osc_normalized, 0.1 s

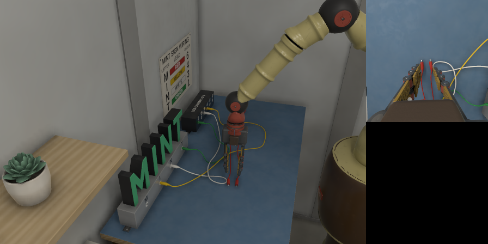R 561 45 75, 1 10 -99, 100 -7 0, 36. Base. Camera 571 1056 909, 15 -84 -52, -99 -15 -4

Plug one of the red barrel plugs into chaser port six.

[-0.030, -0.011, -0.021, 0.000, 0.000, 0.000, 0.46, 0.000, 0.000, 0.000]
